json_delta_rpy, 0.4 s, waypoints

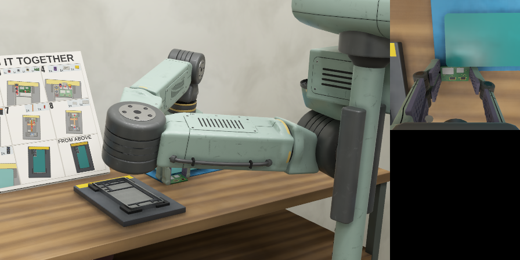R 619 5 22, 13 -3 -99, -17 -98 0, 48. Base. Camera -332 943 477, 67 -70 -26, -72 -70 3

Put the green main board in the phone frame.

{"arm": {"position": {"x": -4.0, "y": 7.5, "z": 29.1}, "rotation": {"roll": 0.7, "pitch": 1.0, "yaw": 0.0}, "grip": 0.37}}
